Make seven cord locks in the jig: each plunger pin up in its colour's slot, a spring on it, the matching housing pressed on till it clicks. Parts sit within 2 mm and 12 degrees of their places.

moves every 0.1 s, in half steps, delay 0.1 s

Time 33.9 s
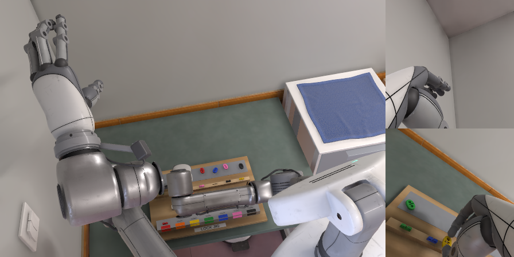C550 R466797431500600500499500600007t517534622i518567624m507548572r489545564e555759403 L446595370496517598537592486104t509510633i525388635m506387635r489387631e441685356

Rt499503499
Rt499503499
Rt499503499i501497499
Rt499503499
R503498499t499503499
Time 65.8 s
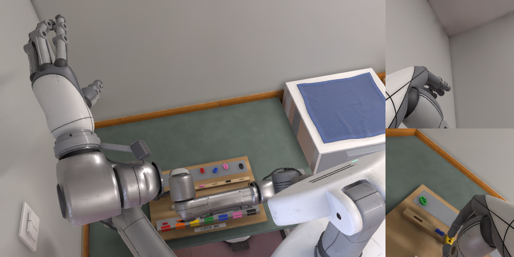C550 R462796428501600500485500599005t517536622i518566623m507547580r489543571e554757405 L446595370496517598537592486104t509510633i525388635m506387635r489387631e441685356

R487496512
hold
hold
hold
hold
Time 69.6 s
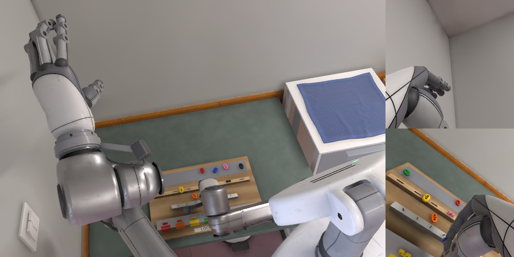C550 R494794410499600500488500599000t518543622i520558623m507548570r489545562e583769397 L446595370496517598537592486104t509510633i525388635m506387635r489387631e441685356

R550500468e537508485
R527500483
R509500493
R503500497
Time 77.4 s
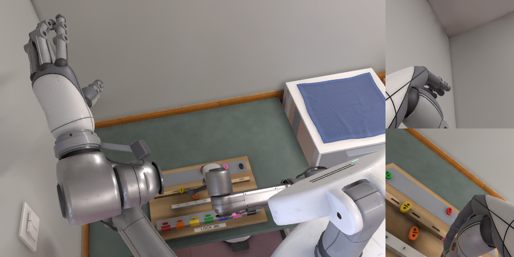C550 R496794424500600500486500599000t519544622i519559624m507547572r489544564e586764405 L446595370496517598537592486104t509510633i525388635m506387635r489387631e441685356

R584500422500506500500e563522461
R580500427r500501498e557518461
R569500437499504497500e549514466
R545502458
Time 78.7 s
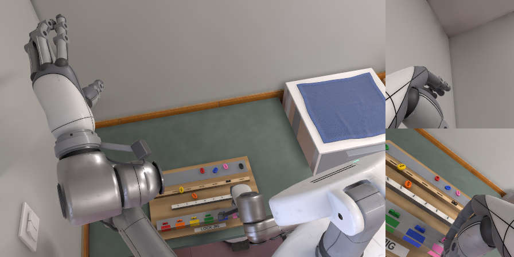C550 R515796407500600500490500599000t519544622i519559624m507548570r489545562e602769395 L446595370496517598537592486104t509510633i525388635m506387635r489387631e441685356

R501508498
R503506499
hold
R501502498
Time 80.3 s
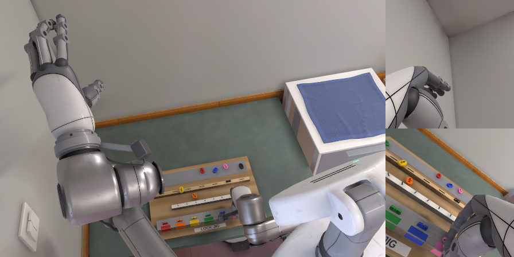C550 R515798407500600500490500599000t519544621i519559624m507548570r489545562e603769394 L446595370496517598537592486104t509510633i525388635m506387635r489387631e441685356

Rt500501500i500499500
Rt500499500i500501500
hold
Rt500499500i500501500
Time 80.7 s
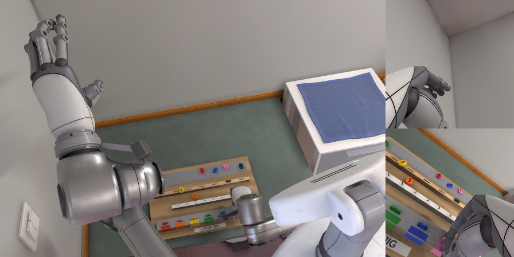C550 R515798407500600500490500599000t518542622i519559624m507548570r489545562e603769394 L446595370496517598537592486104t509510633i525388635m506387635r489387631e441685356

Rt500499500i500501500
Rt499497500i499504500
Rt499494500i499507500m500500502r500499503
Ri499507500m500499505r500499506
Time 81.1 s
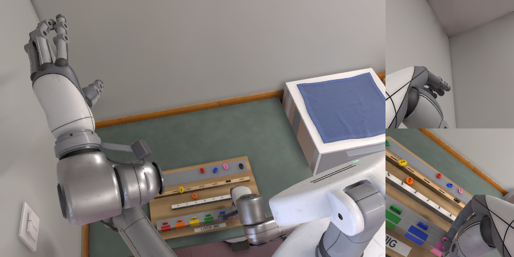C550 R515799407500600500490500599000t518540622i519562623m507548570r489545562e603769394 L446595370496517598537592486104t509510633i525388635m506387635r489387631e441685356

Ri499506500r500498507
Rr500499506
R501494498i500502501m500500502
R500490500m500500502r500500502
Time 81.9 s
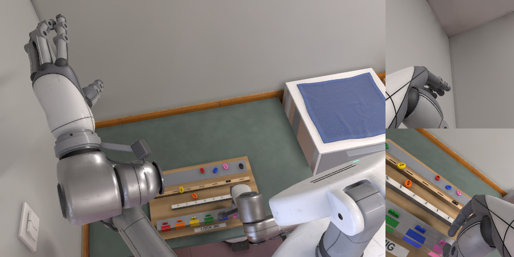C550 R515796409500600500489500599005t517536622i518567624m507546579r489543571e602768396 L446595370496517598537592486104t509510633i525388635m506387635r489387631e441685356

R487498583500494500500
R483500599500494500500
R483500599502494501500e502466553
R486498587501494503500e502468548
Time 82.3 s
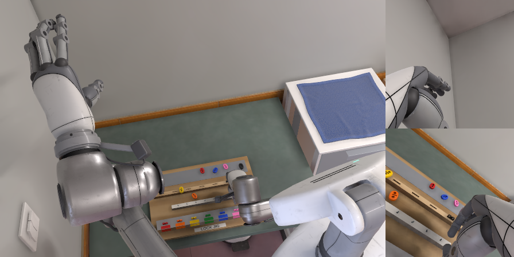C550 R512796427501600499486501599005t517536622i518567624m507546580r489543571e602762406 L446595371496517598537592486104t509510633i525388635m506387635r489387631e441685356

R493498560e502478533
R496498531
R498496510
hold
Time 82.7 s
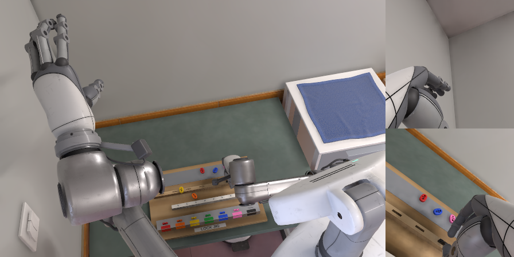C550 R510796438500600499484501599005t517536622i518567624m507546580r489543571e602759411 L446595371496517598537592486104t509510633i525388635m506387635r489387631e441685356

hold
R501500498
hold
R501506498
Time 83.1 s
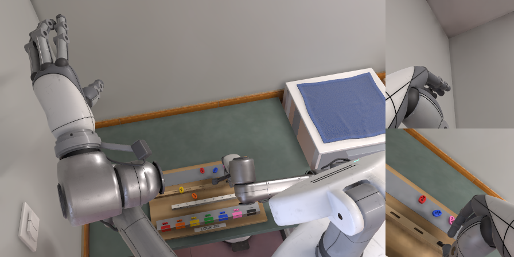C550 R510796438500600500484500599005t517536622i518567624m507546580r489543571e602759411 L446595370496517598537592486104t509510633i525388635m506387635r489387631e441685356

R501510498
R499512497
R499512497
R501512498
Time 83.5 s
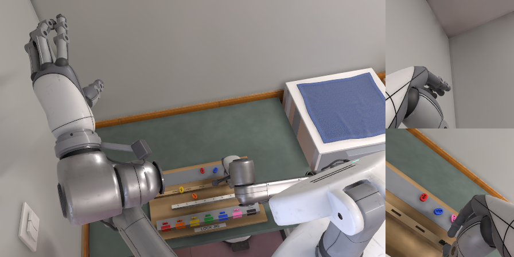C550 R510799438500600500484500599005t517536622i518567624m507546580r489543571e602760410 L446595370496517598537592486104t509510633i525388635m506387635r489387631e441685356

R501508498
R501504498
R501504498
hold
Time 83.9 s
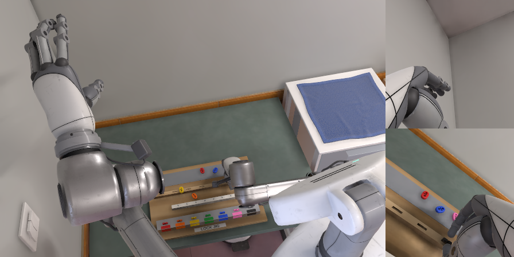C550 R510800438500600500484500599005t517536622i518567624m507546580r489543571e603760409 L446595370496517598537592486104t509510633i525388635m506387635r489387631e441685356

R499500497i500498500
Rt501504501i501494500
hold
R501498498i501494500
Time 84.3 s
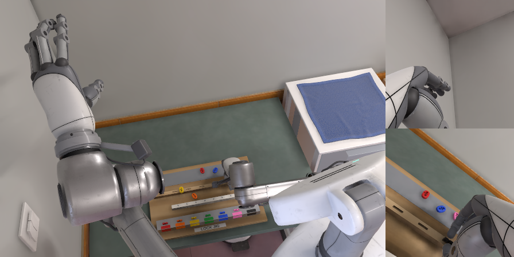C550 R510801438500600500484500599000t518538622i519562624m507546580r489543571e603760409 L446595370496517598537592486104t509510633i525388635m506387635r489387631e441685356

Rt501505500i501494500
Rt501505500i500499499
Rt501505500
Rt500502499i500495497
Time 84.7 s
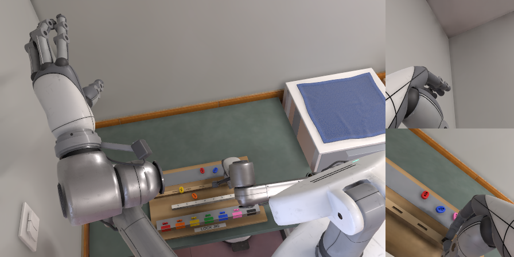C550 R510801438500600500484500599000t518543623i519562625m507547580r489543571e603760409 L446595370496517598537592486104t509510633i525388635m506387635r489387631e441685356

Rt500503498i501491497m500500497r500500498
Rt500503498r500500497
Rt500503498m500500496r500500497
R502494496m500500497r500500497
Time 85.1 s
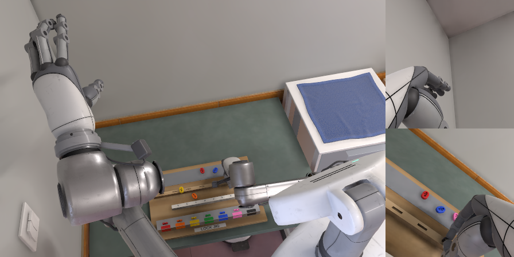C550 R510800438499600500484500599000t518543622i519560625m507547576r489543568e603760409 L446595371496517598537592486104t509510633i525388635m506387635r489387631e441685356

R502488494t500504498m500500497r500500497
R502476494t500504499m500500497r500500497
R504470491t500504499i501495498m500500497r500501497
R516474472t500505499m500500497r500501497
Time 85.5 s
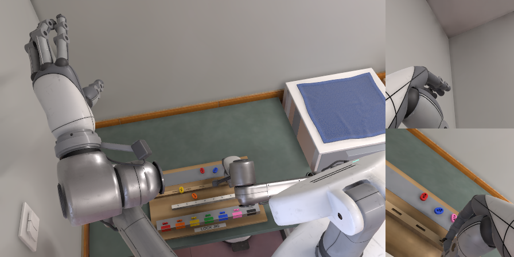C550 R511796437499600500484500599000t518543622i519558624m507547573r489544565e603760410 L446595370496517598537592486104t509510633i525388635m506387635r489387631e441685356

R530484447501502498500t500505499i501496498m500501497e518506483
R548492420501506498500t500505498r500501498e531514467
R558496405500506500500e538520455
R560500401500506500500e538524449
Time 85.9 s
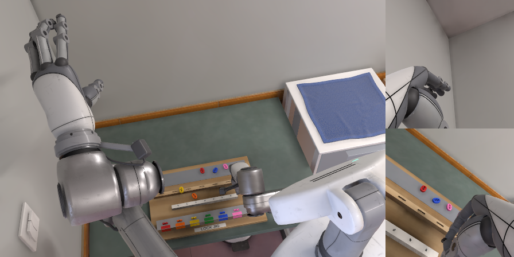C550 R519794423499600500487500599000t518543622i520558624m507548570r489545562e609763403 L446595370496517598537592486104t509510633i525388635m506387635r489387631e441685356

R552500411499506497500e531520450
R536500437499504497500e519512464
R520502463e510506480
R509502484e503504493
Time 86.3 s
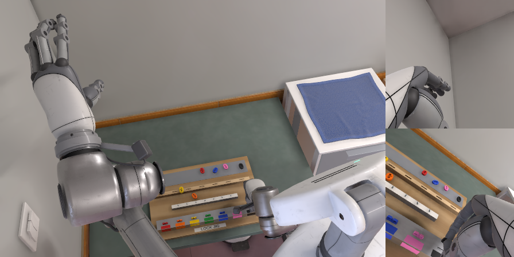C550 R527794410500600500489500599000t518543622i520558624m507548570r489545562e615766395 L446595370496517598537592486104t509510633i525388635m506387635r489387631e441685356

Re498502499
hold
hold
R501502498
R501506498
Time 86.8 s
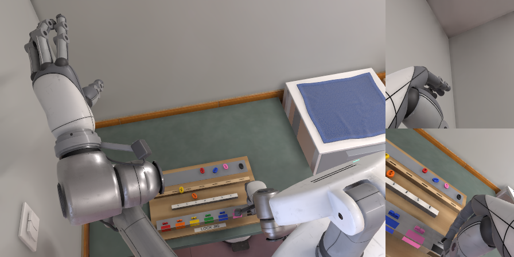C550 R528795409500600500490500599000t518543622i520558624m507548570r489545562e615766395 L446595370496517598537592486104t509510633i525388635m506387635r489387631e441685356

R501510498
R501510498
R501508498
R501504498
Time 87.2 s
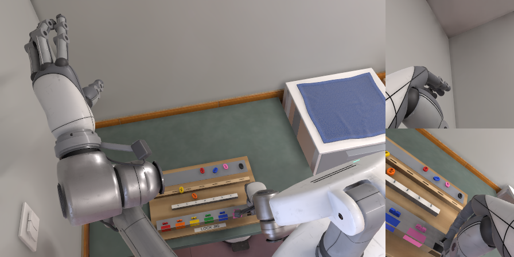C550 R528797409500600500490500599000t518543622i520558624m507548570r489545562e615766394 L446595370496517598537592486104t509510633i525388635m506387635r489387631e441685356

R501504498
hold
R501502498
R500500500
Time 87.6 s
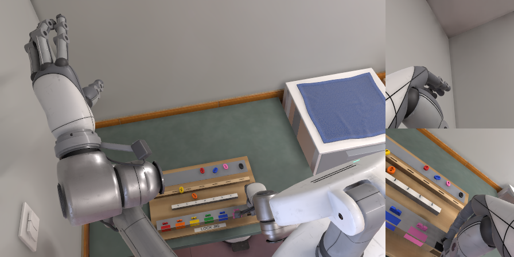C550 R528798409500600500490500599000t518543622i520558624m507548570r489545562e616766394 L446595370496517598537592486104t509510633i525388635m506387635r489387631e441685356

R501500503t500504499r500501500
hold
R501502498
hold
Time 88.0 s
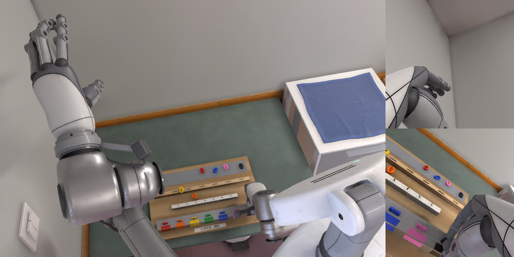C550 R528798410500600500490500599000t518543622i520558624m507548570r489546562e616766394 L446595370496517598537592486104t509510633i525388635m506387635r489387631e441685356

hold
R502502496
hold
hold
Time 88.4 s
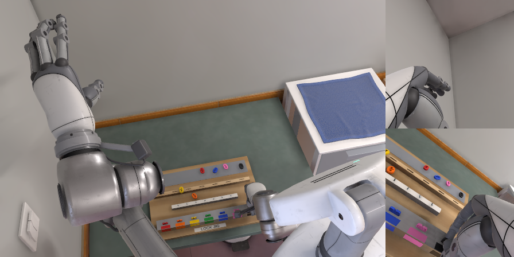C550 R528798410500600500490500599000t518543622i520558624m507548570r489546562e616766394 L446595370496517598537592486104t509510633i525388635m506387635r489387631e441685356

Rt500503499i501497498
Rt500501500i500499500
Rt500499500i500501500
hold
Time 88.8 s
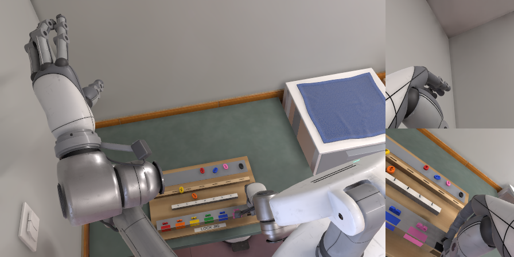C550 R528798409500600500490500599000t518543622i520559624m507548570r489546562e616766394 L446595370496517598537592486104t509510633i525388635m506387635r489387631e441685356

Rt500499500i500501500
Rt500499500i500501500
Rt499497500i499504500
Rt499493500i499508500m500499503r500499503
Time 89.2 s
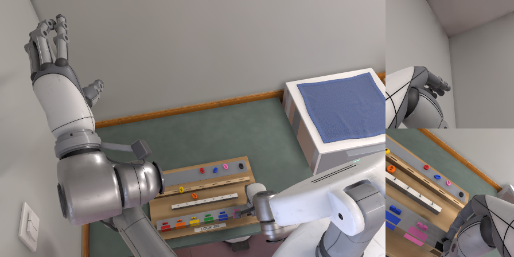C550 R528798409500600500490500599000t518541622i520560624m507548570r489546562e616766394 L446595370496517598537592486104t509510633i525388635m506387635r489387631e441685356

Rt499494500i498508500m500499506r500499505
Rt500497500i499507500m500500507r500499506
Ri499504500m499500506r500499505
R501494498m499500504r500499504
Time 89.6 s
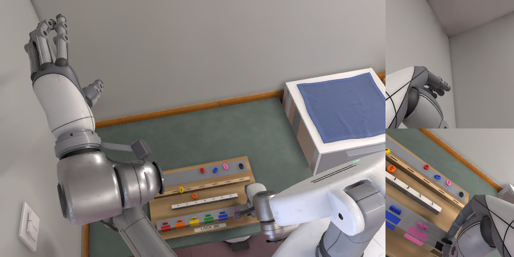C550 R528798409500600500490500599006t517535622i518568624m507547576r489545567e616766394 L446595370496517598537592486104t509510633i525388635m506387635r489387631e441685356

R501486498t500501500i499500500m500500503r500499503
R498476499t500502500i500496500r500499502
R492472499501496498500
R470478501503482488500i500495500e453494537
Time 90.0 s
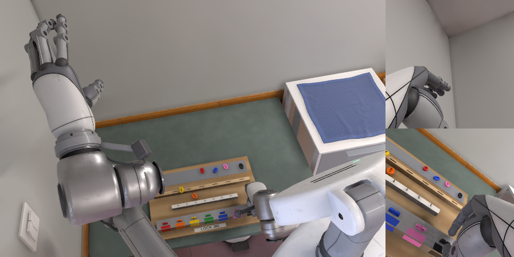C550 R527795409500600500489500599005t517537622i518568624m507547580r489544571e614766395 L446595370496517598537592486104t509510633i525388635m506387635r489387631e441685356

R443488503505466476500t500502499i500498499e423488557
R412496505511448463500t501505499i501496498m500500497r500500497e390480569
R391500503518434456500t500501500i500499500m499500501r500500501e368468574
R383500502525428454500t500502499i501497499m500500499r500500499e364458570
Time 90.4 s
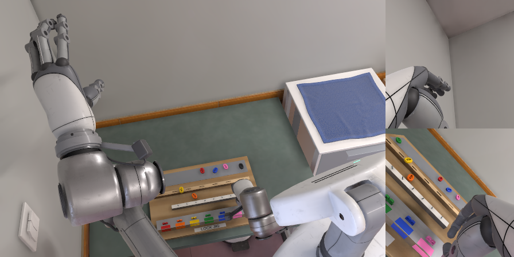C550 R514793411519598509461499592000t518540621i519563623m507547578r489543570e593762408 L446595371496517598537592486104t509510633i525388635m506387635r489387631e441685356

R383500500531426456500t500498501i500500501m500500502r500500502e370450559
R383500500537424461500e381446549
R388502500541424467500e393444540
R392504499545426475500e408444534
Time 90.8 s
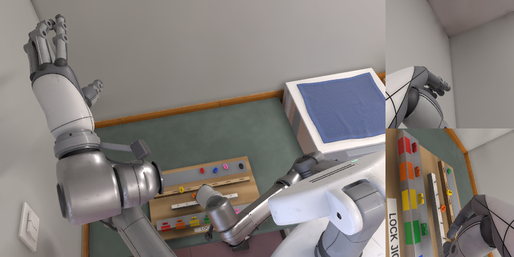C550 R490793413534581547419499559000t518539622i519563623m507547580r489543571e567751418 L446595370496517598537592486104t509510633i525388635m506387635r489387631e441685356

R396506501546426482500t500499500e424444527
R409506502542432487500e442450521
R426508502535444493500e459460516
R456510502522464498500
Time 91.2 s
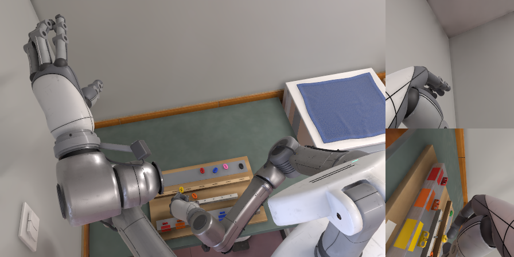C550 R468793415511556582401501513001t518538622i519563624m507547580r489543572e553741422 L446595370496517598537592486104t509510633i525388635m506387635r489387631e441685356

R480512501510482502500
R494508498
R502506496
hold
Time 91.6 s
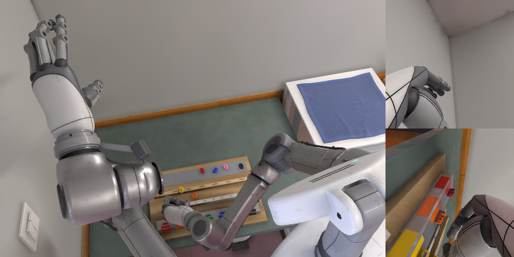C550 R463795415501549587400500502001t518538622i519563624m507547580r489543572e552741422 L446595370496517598537592486104t509510633i525388635m506387635r489387631e441685356

R503500499
hold
hold
R500502500
R500506500
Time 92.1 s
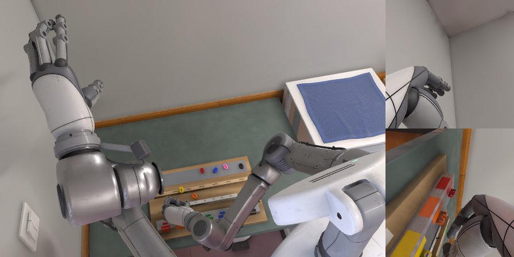C550 R463796415501550587400500501001t518538622i519563624m507547580r489543572e553741422 L446595370496517598537592486104t509510633i525388635m506387635r489387631e441685356

R501508498
R501506498
R501506498
R503508499
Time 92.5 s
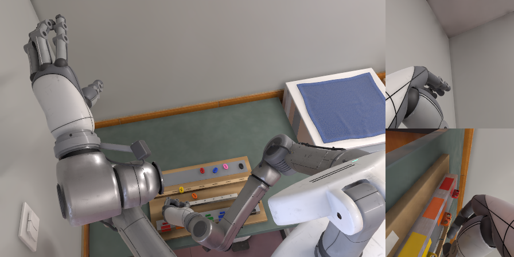C550 R463797416501550587400500502001t518538622i519563624m507547580r489543572e553742422 L446595370496517598537592486104t509510633i525388635m506387635r489387631e441685356

R503506499
R503504499
R501502498
hold
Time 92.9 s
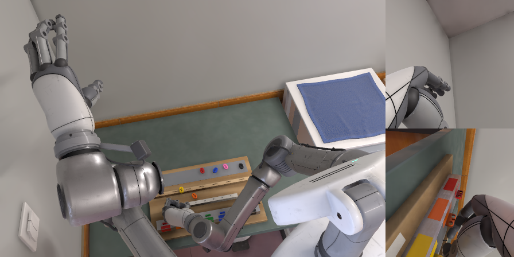C550 R463799416501550587400500501001t518538622i519563624m507547580r489543572e553742421 L446595370496517598537592486104t509510633i525388635m506387635r489387631e441685356

hold
Rt500501500i500499500
Rt501505500i500495500
hold
Rt501505500i501495500
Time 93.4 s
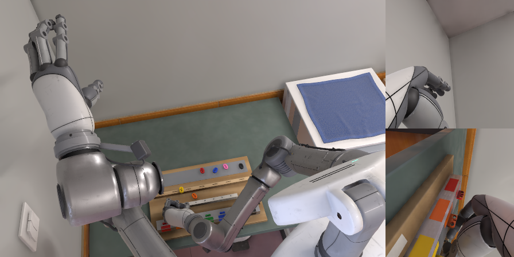C550 R463799416501550587400500501000t518541622i519560624m507547580r489543572e553742421 L446595370496517598537592486104t509510633i525388635m506387635r489387631e441685356

Rt501505500i501495500
Rt500503499i500497499r500500499
Rt501510496i502490495m500500498r500500497
Rt502516492i503485490m500500496
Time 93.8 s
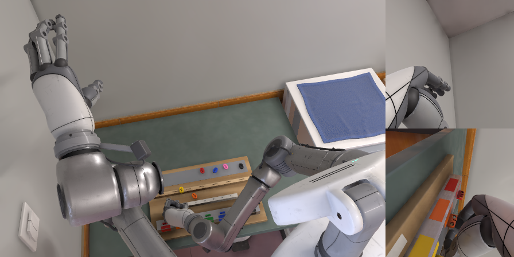C550 R463799416501550587400500501000t519545622i520556623m507547580r489543571e553742421 L446595370496517598537592486104t509510633i525388635m506387635r489387631e441685356

Rt502519491i503483489r500500497
Rt502519491i503483489m500500497r500500497
Rt502519490m500500497r500500497
Rt502519490m500500497r500500497
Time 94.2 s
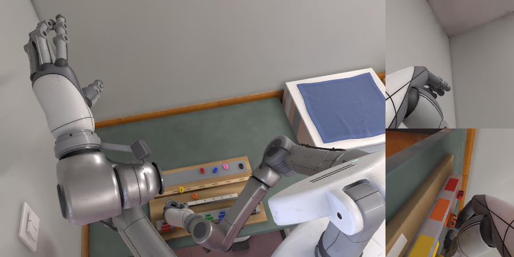C550 R463799416501550587400500502000t519545622i520555623m507547575r489543566e553742421 L446595370496517598537592486104t509510633i525388635m506387635r489387631e441685356

Rt502519490m500500497r500501497
Rt502519490m500500497r500501497
Rt502519490m500500497r500501497
R500496500t502519490m500500497r500501497
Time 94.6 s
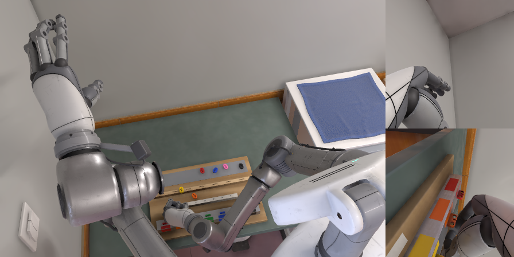C550 R463799416501550587400500502000t519545622i520555623m507547571r489544563e553742421 L446595370496517598537592486104t509510633i525388635m506387635r489387631e441685356

R502494501t502519490m500500497
R502492501t502519490m500501498r500501498
R500492500t502519490r500502499
R500490500t502519490m500502499
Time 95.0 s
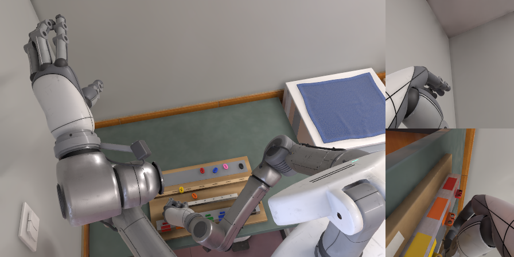C550 R463798416501550587400500501000t519545622i520555623m507548569r489546560e553742422 L446595370496517598537592486104t509510633i525388635m506387635r489387631e441685356

R502490501t502519490
R502488501t502519490
R501480498t502519490
R500472496500498500500t502519490i503484490e494484510
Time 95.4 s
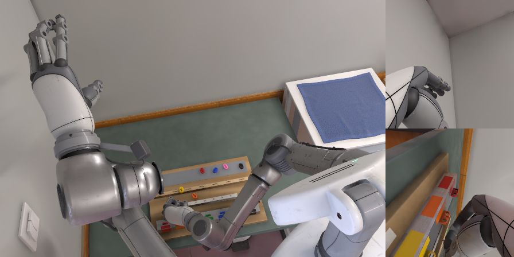C550 R463796416501550587400500501000t519545622i520555623m507549568r489547560e553741423 L446595370496517598537592486104t509510633i525388635m506387635r489387631e441685356

R495474485502496501500t502519490e487486505
R488482471504492500500t502519490
R477490452509488499500t502519490i503484490
R466494434511484500500t502519490
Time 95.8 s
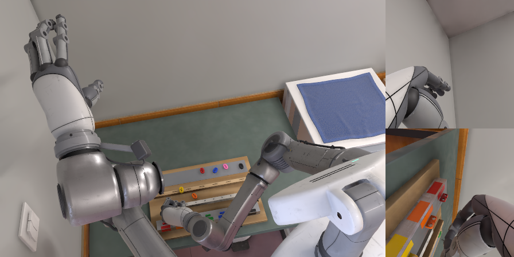C550 R460792411496547588400500496000t519545622i520555623m507549568r489547560e550740422 L446595370496517598537592486104t509510633i525388635m506387635r489387631e441685356

R465498432510482502500t502519490e458506470
R469500440510484502500t502519490e463502474
R480498459506488500500t502519490
R490498477t502519490
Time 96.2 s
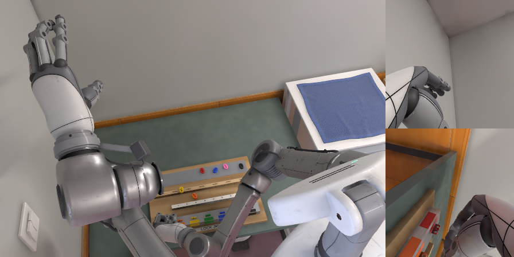C550 R453791398486541590401500485000t519545622i520555623m507549568r489547560e542741416 L446595370496517598537592486104t509510633i525388635m506387635r489387631e441685356

R497498490500498500500t502520490
Rt502520490
R503498499t502520489
Rt502519489
Rt502519489
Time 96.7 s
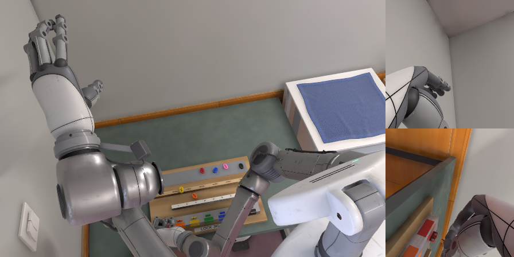C550 R453791397486541590401500484000t519545623i520555623m507549568r489547560e542741415 L446595370496517598537592486104t509510633i525388635m506387635r489387631e441685356

Rt502519489
R502498501t502520489
Rt502520489
Rt502520489
Rt502520489
Rt502520489
Rt502520489
R503498499502500501500t502520489
R503500499506498500500t502520489
R502502496511498500500t502520489
R502506494514500502500t502520489
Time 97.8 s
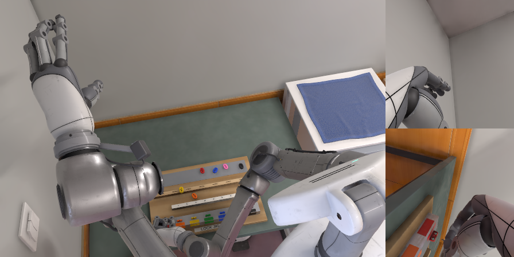C550 R453791398485538591401501483000t519545623i520555623m507549568r489547560e541741415 L446595370496517598537592486104t509510633i525388635m506387635r489387631e441685356

R502508494514500502500t502520489
R503504497513500501500t502520489
R503504497t502520489
R503504497t502520489
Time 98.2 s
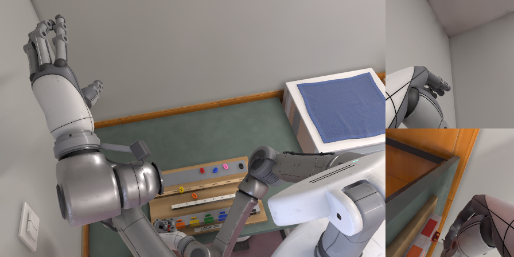C550 R453792397485530594401501484000t519545623i520555623m507549568r489547560e540743412 L446595370496517598537592486104t509510633i525388635m506387635r489387631e441685356

R503504499t502520489
R502504501t502520489
Rt502520489i503485491
R501502498t502520489
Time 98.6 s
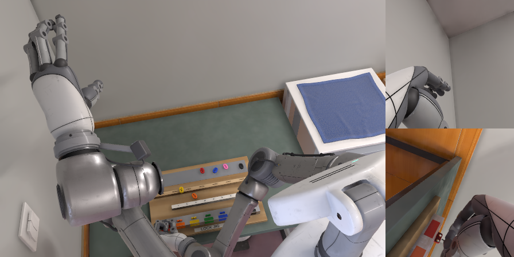C550 R453794397485530594401501484000t519545623i520555623m507549568r489547560e540743412 L446595370496517598537592486104t509510633i525388635m506387635r489387631e441685356

Rt502520489
R503502499t502520489
Rt502520489
Rt502520489
